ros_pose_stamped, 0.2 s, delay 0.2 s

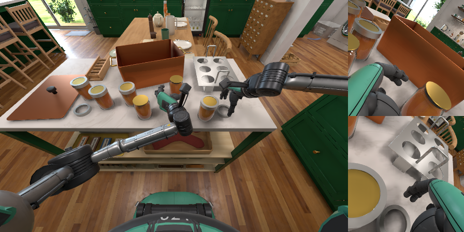R 496 -226 49, -1 -1 -100, 100 -1 -1, 84, tips 15 -3 125, 24 96 125, 6 96 126, -10 40 66, -21 39 59. L 562 8 67, 89 -31 -34, -33 -94 -1, 84, tips 15 3 124, 24 -96 125, 6 -97 125, -10 -40 66, -22 -39 59. Base. Head 0 43. Camera 150 0 416, 61 0 -79, 0 -100 0
right_pose: {position: {x: 0.4958, y: -0.2261, z: 0.0494}, orientation: {x: -0.711, y: -0.703, z: 0.007, w: 0.001}}
right_gripper: {position: 0.0839}
right_thumb: {thumb_x: 0.0151, thumb_y: -0.0025, thumb_z: 0.1245}
right_index: {index_x: 0.0237, index_y: 0.0964, index_z: 0.1254}
right_middle: {middle_x: 0.0062, middle_y: 0.0965, middle_z: 0.1257}
right_ring: {ring_x: -0.0101, ring_y: 0.0404, ring_z: 0.0658}
right_little: {little_x: -0.0214, little_y: 0.0386, little_z: 0.0592}
left_pose: {position: {x: 0.5621, y: 0.0078, z: 0.0672}, orientation: {x: 0.808, y: -0.140, z: 0.565, w: 0.093}}
left_gripper: {position: 0.0843}
left_thumb: {thumb_x: 0.0147, thumb_y: 0.0027, thumb_z: 0.1242}
left_index: {index_x: 0.0239, index_y: -0.0964, index_z: 0.1255}
left_middle: {middle_x: 0.0062, middle_y: -0.0967, middle_z: 0.1248}
left_ring: {ring_x: -0.0100, ring_y: -0.0401, ring_z: 0.0658}
left_little: {little_x: -0.0215, little_y: -0.0389, little_z: 0.0595}
base: {forward: 0.0000, left: 0.0000, turn_left: 0.000}
head: {pan: 0.002, tilt: 0.752}

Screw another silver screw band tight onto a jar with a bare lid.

right_pose: {position: {x: 0.4945, y: -0.2307, z: 0.0234}, orientation: {x: -0.705, y: -0.709, z: 0.004, w: 0.005}}
right_gripper: {position: 0.0769}
right_thumb: {thumb_x: 0.0151, thumb_y: 0.0015, thumb_z: 0.1245}
right_index: {index_x: 0.0237, index_y: 0.0914, index_z: 0.1254}
right_middle: {middle_x: 0.0062, middle_y: 0.0925, middle_z: 0.1257}
right_ring: {ring_x: -0.0101, ring_y: 0.0405, ring_z: 0.0657}
right_little: {little_x: -0.0215, little_y: 0.0386, little_z: 0.0599}
left_pose: {position: {x: 0.5903, y: -0.0009, z: 0.0607}, orientation: {x: 0.806, y: -0.141, z: 0.566, w: 0.102}}
left_index: {index_x: 0.0239, index_y: -0.0961, index_z: 0.1247}
left_middle: {middle_x: 0.0062, middle_y: -0.0968, middle_z: 0.1248}
left_ring: {ring_x: -0.0101, ring_y: -0.0400, ring_z: 0.0654}
left_little: {little_x: -0.0209, little_y: -0.0386, little_z: 0.0596}
base: {forward: -0.0001, left: -0.0002, turn_left: 0.000}
